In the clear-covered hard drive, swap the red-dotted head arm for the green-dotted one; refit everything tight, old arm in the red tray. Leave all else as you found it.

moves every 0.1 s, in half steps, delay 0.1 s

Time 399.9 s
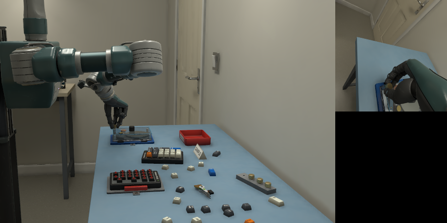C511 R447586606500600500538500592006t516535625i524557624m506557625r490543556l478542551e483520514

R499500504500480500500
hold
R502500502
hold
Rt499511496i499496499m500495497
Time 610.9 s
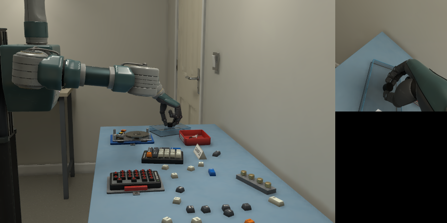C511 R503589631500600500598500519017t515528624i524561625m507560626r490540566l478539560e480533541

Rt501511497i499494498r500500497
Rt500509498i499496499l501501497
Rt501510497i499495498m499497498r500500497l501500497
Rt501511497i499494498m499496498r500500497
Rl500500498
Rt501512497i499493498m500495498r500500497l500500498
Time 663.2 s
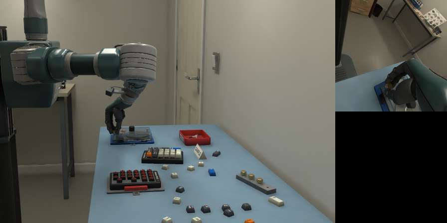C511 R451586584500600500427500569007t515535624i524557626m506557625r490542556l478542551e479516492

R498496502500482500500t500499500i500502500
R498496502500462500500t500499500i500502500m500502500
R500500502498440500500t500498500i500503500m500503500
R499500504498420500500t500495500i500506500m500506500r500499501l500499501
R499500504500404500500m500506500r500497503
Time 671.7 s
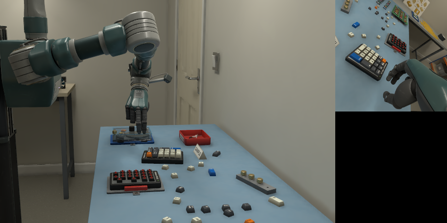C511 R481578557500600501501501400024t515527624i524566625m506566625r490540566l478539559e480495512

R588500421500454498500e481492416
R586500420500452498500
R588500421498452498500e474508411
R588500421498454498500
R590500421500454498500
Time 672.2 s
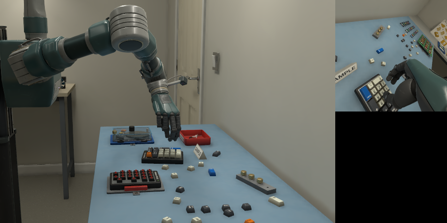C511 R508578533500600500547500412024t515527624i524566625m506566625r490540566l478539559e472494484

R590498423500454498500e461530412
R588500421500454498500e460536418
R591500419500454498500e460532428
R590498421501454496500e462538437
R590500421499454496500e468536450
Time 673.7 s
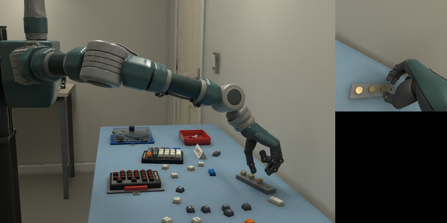C511 R564586482500600500600500500024t515527624i524566625m506566625r490540566l478539559e461515461

hold
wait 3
R497498503
R495496503
R495496503
hold
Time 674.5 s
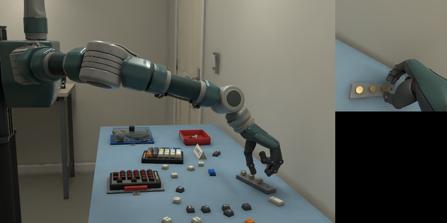C511 R564586483500600500600500500024t515527624i524566625m506566625r490540566l478539559e461515461

hold
R497514505
R496528507498500500500
R497528505
R498518502
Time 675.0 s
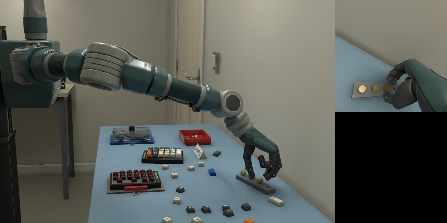C511 R564591483500600500600500500024t515527624i524566625m506566625r490540566l478539559e462516462

R498508502
hold
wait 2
R496498501t500504500i500497500m500495500
R494498501
Ri500496500m500495500
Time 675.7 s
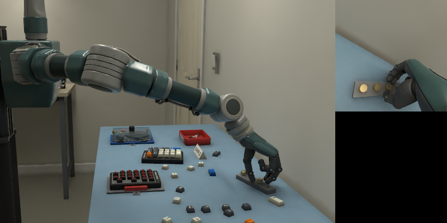C511 R564592483500600500600500500023t515528624i524566625m506565625r490540566l478539559e462517462

Rt500503500i500496500m500495500
Rt500503500m500495500
Ri500496500m500495500
Rt500501500i500496500m500495500
Rt500499500i500496500m500500499
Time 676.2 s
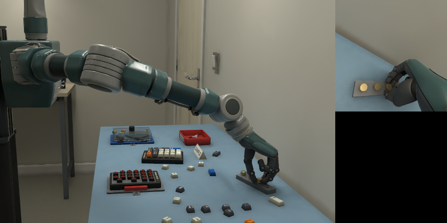C511 R564592483500600500600500500012t515532624i524560625m506558626r490540566l478539559e462517462

Ri500496500m500501499
Ri500496500
Rt500503500i499500500m500499500
Rt501507498i499499499m500496499r500500499l501500499
Rr500500497l501500497
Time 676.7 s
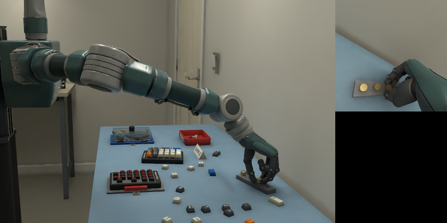C511 R564592483500600500600500500011t515531624i524556626m506558625r490540566l478539559e462517462

Ri500498499
Rt500506499i500497499r500500497
Rt500507498i500496498m499496498r500500497l501500497
hold
Rt500508498i499496499r500500497
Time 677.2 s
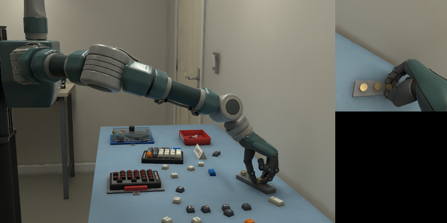C511 R564592483500600500600500500009t515533624i524556625m506557625r490540562l479539555e462517462

Rr500500497l500501498
hold
hold
R498494502m500495498r500501498l500501498
R498492502
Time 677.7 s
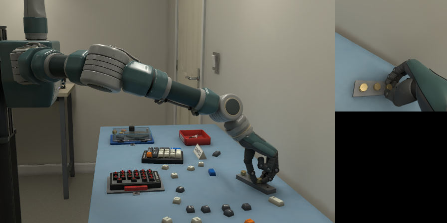C511 R564592483500600500600500500008t515533624i524556625m506557625r490540559l479540553e462517462

R496488501t501508498
R496482501r499501499l500501499
R498464502
R494446507
R481432524500492500500t500509498r500501499e486468489
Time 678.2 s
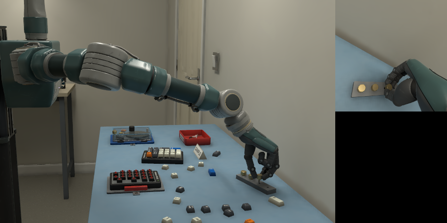C511 R564586483500600500600500500008t515533624i523556625m506557625r490541557l478541551e461514460

R464430545500484500500
R444454572500478500500r500502499
R427484593500474500500t501509497
R421500604500472500500t501511496i499495498m500494497
R420500608500472500500
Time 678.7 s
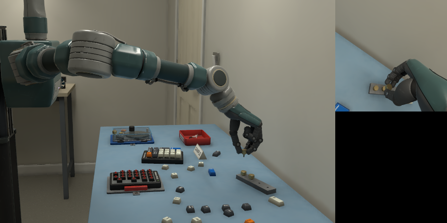C511 R551575500501600499598499518008t515533624i524556625m506557625r490543556l478542551e454508455

R420500608502474502500e498492500
R420500606502474502500e503490505
R420500606500472500500e507490508
R419500603500472500500
R421498604500472502500
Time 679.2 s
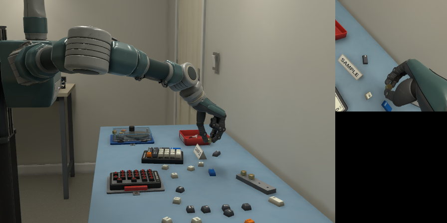C511 R530575528501600499591499542007t515533624i524555625m506556625r490543556l478542551e455506456

R421500604500472502500
R421500604502474500500
R421500604502474500500e533490540
R421500604500472500500e537486547
R422498606500472500500e541490556
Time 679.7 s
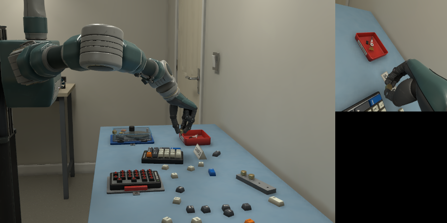C511 R509575556501600500577500563007t515533624i524555625m506556625r490543556l478542551e464504466

R421500604500474502500e544494564
R421500602500474500500e542494570
R424502598500474500500
R432508588500476500500
R455522558500484500500
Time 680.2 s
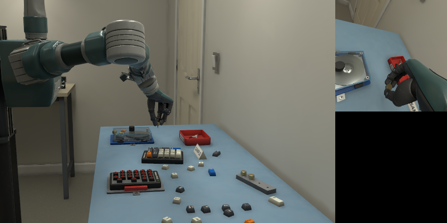C511 R490576581501600499561500579007t515533624i524555625m506556625r490543556l478542551e473502482

R478534528502492500500
R492526509502496500500
hold
hold
hold
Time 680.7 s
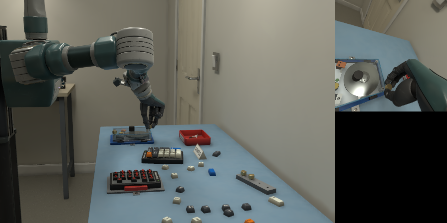C511 R484581589500600500554500584007t515533624i524555625m506556625r490543556l478542551e477506489

R499510504
R499522506t500510497
R497520505
R497510503
R498504502
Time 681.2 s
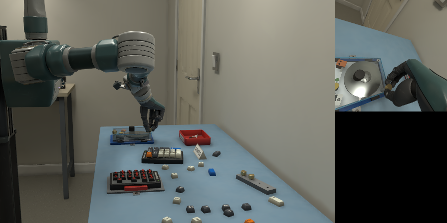C511 R484584590500600500554500584007t515533624i524555625m506556625r490543556l478542551e478509490

hold
hold
hold
R500500502500502500500
R500500500500504500500i499497499m500495498
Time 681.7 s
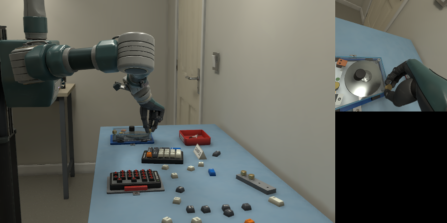C511 R484585590500600500555500584008t515533624i523555624m506556624r490543556l478542551e478509490

R498500500500506500500
R498502500500508500500
R498502500500514500500
R498502500498524500500
R498504502498542500500e509512524
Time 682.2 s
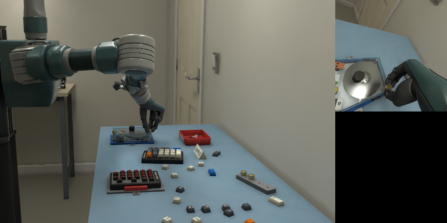C511 R484585590500600500562500578008t515533624i523555625m507556625r490543556l478542551e478511490

R498504502500560500500
R498502500500580500500
R498504500498596500500
R498504502498604500500
R498502502498606500500
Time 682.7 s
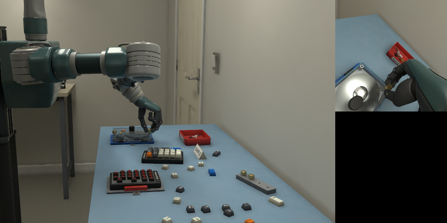C511 R484585590500600500598500521008t514533624i523555625m507556625r490543556l478542551e482515503

R498502502498606500500
R497504503498606500500
R497502503498606500500
R498502502500606500500
R499502504500606498500
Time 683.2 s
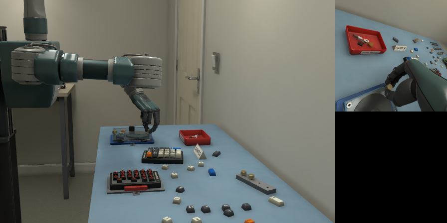C511 R483585590500600500572500430008t514533624i523555625m507557625r490543556l478542551e483525526

R499502506500606498500
R499502506500604500500t503510497
R501502504502604500500
R501502504502606500500
R501502504502606500500t504508498m499492497
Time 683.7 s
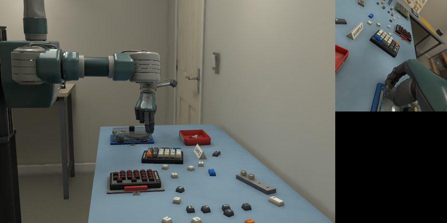C511 R483585590500600499474500404008t513534623i523556625m507558625r490543556l478542551e481523537

R501502504502606500500
R501502504502606498500
R501502504502606498500
R501502504502606498500t501506498i499494498m500490496e511436447
R502502502502608498500
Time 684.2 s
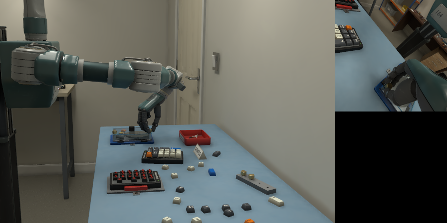C511 R483586590500600499409499458007t516535623i524557625m506557625r490543556l478542551e482528529

R502502502502608498500t499506498i499493497m500493497
R502502500504606499500m499492496
R502502502502606498500i498493498
R500500502502598498500i498494498
R500500502504584499500t499507498m500493497
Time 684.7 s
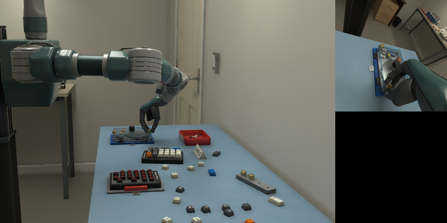C511 R483586589500600499419501558007t516534623i524557625m506557625r490543556l478542551e482518503

R502500502504562499500
R502500502502542500500
R502500502502522500500
hold
hold
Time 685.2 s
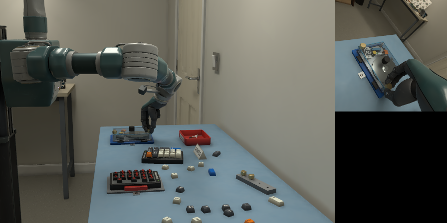C511 R483586589499600500442500582007t516534624i524556625m506556625r490543556l478542551e480516495

R500500502500498498500t499506499i499496499m500495498
R500500502500496498500t500502500i500499500m500498500
R500498502500490498500t500499500i500501500m500501500
R500498502500482500500t500499500i500501500m500501500
R499500504500464500500t500498499i500502499m500502499
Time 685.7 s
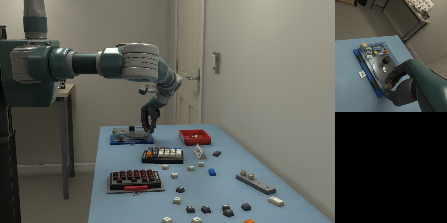C511 R484585589500600500436500577010t516533624i524558625m506558625r490543556l478542551e481516497

R499498504500442500500t500497500i500502500m500502500
R499498504498420500500t500496500i500503500m500504500
R499498504498406500500t500498500i499502500
R499500504498400500500t500501500
R498500502498398500500
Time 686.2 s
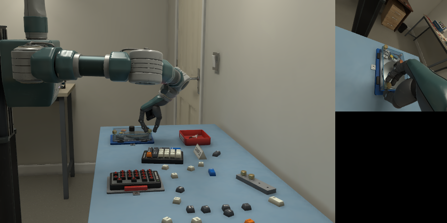C511 R484585590500600500403500523017t516529624i524562625m506562625r490543556l478542551e483520510

R498498502498398500500t500501500i500500499
R498498502498398500500m500499500
R498500502498398500500i500499500
R498500502498398500500i500499500e488470565
R498500502498398500500e490478549
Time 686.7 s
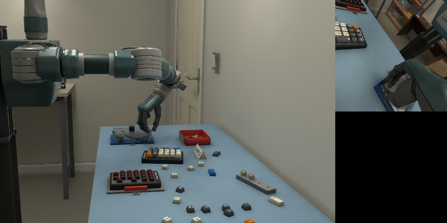C511 R483585590500600500432500427016t516531624i524562625m506562625r490543556l478542551e482517535

R498498502498398500500e495512525
R498500500500398500500m500500499e499514506
R498500500500398500500
R498498500498398500500e501486494
R496498501498400500500
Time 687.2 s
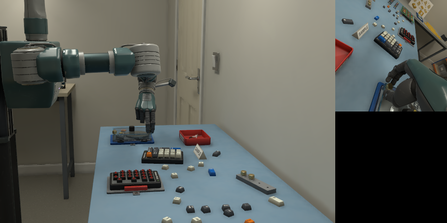C511 R483585590500600500521500402016t516531624i524562625m506562625r490543556l478542551e481516537

R496502501500400500500m500499500
R498500500500398500500
R497498497500398502500
R496498499500400502500
R496500499500400500500t499499500i500502500m500503500r500498503l500499504
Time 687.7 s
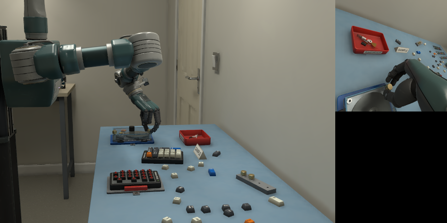C511 R483585590500600500591500460016t516531624i524562625m506561625r490543556l478542551e482507526

R496500499500400500500i500503501r500496505l500499503
R498500500500398500500t499498501r500499505l501498506
R498498500500398500500r500499503l500499503
R498500500500400502500r500500502
R500500502500404502500r500500502l500500502e482480423
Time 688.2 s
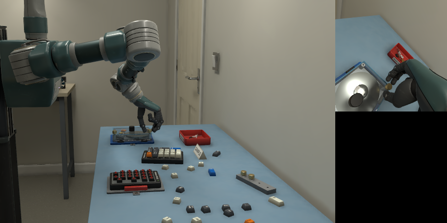C511 R483585590500600499590500543021t515529625i524565626m506564625r490541561l478539556e481502508

R500502502502418500500r500500502
R502500502502440500500r500500502
R502500502502468500500r500500502l501500502
Rr500500502
Rr500500502
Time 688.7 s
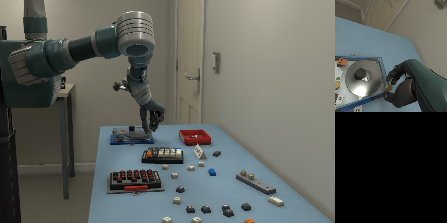C511 R483586590500600500554500584021t515529625i524565626m506564625r490541564l479539559e477497496

hold
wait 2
R498500500
R498502500
hold
hold
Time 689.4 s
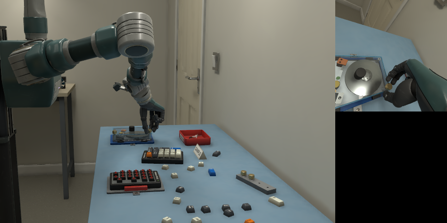C511 R484586589500600500554500584021t515529625i524565626m506564625r490541566l479539559e477497495

hold
R498500502500502500500t500506500i500494500m500496501
R498500502500504500500
R498500502500506500500t500506500i500494500m500496501
R498500502498508500500t500501500i500493500m500494500
R498500502498514500500i500494499m500494499
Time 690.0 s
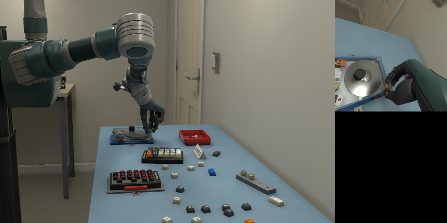C511 R484586589500600500557500582012t515533625i524559626m506560626r490541566l479539559e477498495

R498500502500524500500i500498499m500494499e504506509
R496502501500542500500t500505499i499497499m500498499
R496502501500560500500t501510497i499495498m500497498r500500499l500500499
R496500501500580500500t502514496i498493498m499495497r500500497l500500497
R498500502498596500500t505515496i498493498m499494497e517520583
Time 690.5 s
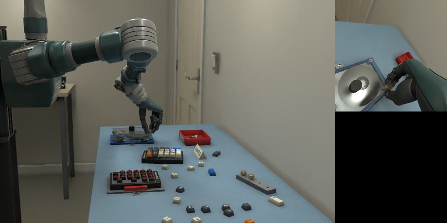C511 R483586589500600501588500547007t513534624i525556626m507558626r490541565l479539558e480502503

R500500502498604500500t504512496m499494497r500500497
R500500502498604498500t504512496i498492497r500500497l501501498
R500500502498604498500m500495498l501501498
R499500504498606500500t504513496r500500497l501501498
R499500504498606500500t505513496r500500497l500500498e495518573
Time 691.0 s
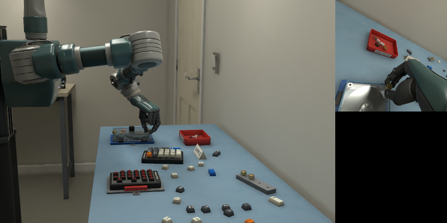C511 R483586590500600500593500463007t513534624i524556626m506556625r490540561l479540555e482508522

R499500504500604500500e487482573
R501500504500604498500r500501497l500500498
R501500504500606498500e495532534
R503500505500606500500e501558516
R503500503502606500500r500501499l500501499
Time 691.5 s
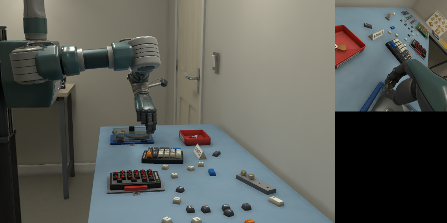C511 R483586590501600500522500402007t513535624i524556626m506557625r490541557l479540552e481512537

R503500503502606500500
R502500502500606498500
R502500502500606498500t506512496r499501499l500501499
R504500501502606498500
R504500501504606499500
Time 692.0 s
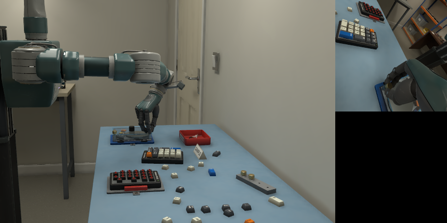C511 R483586590500600499431499427007t515535624i524557626m506557625r490542556l478542551e482522535

R502500500504606499500
R502500500502606498500e509460430
R502500500502606498500
R500500502502608498500
R500502502504606499500t502510497i497492497
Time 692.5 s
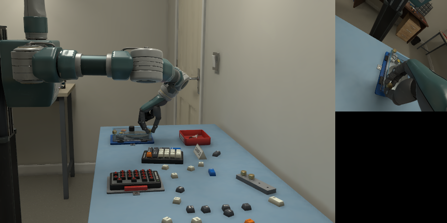C511 R483586589500600499401500516006t517536624i525556626m506558625r490543556l478542551e483519517

R500500502502596498500
R500500502502584498500
R500500502502562498500
R500500502502540500500
R500500502502520500500
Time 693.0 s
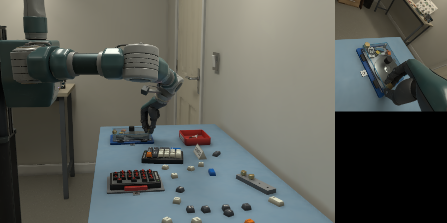C511 R483586589500600499440500580006t517535624i524556625m506557625r490543556l478542551e480515496

Rt500511497m500493497
R500500502500502498500
hold
hold
R500500502500496500500t500508498i499495499m500495498
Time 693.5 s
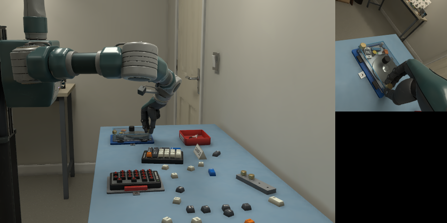C511 R483586589500600500443500582006t517535624i524556625m506557625r490543556l478542551e480515495

R500500502500494500500t500503499i500498499m500498499
R499498504500490500500t500499500i500501500m500501500
R499498504500482500500t500499500m500501500
R499498504498462500500t499498500i499502500m500502500
R500498502498442498500t499498500i499502500m500503500
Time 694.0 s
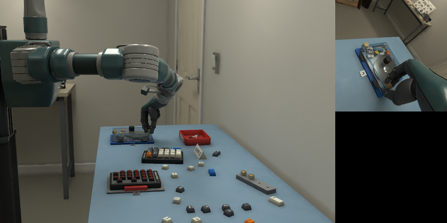C511 R484586589500600500434500575010t517533625i524558626m506559626r490543556l478542551e481516497

R500498502498420500500t499494499i500506499m500507499r500499502l500499501
R500500502500406500500t499496500i499507499m500505500r501497503l501498504
R499500504500400500500r500498506l500499503
R497498503498398500500i500502500r500499504l501498505
R495498503496398499500t499500500r500500503l500500503e497492593
